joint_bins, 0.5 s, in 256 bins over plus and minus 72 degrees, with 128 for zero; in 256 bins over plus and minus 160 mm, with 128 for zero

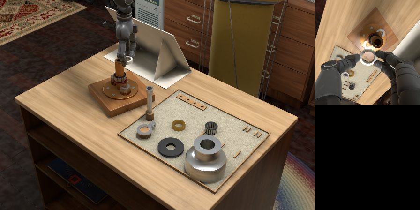R joints 117 60 -131 114 -70 5 -40, 660 -447 232, 0 0 -100, -100 1 0, 39, tips 0 -31 176, 15 31 178, -15 30 178. Torso joints 832. Base. Camera 2101 -10 1175, -77 -16 -62, -21 98 0

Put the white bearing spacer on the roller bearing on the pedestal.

130 136 126 129 126 126 122 41 128 128 128 128 128 128 128 128 128 127 128 128 128
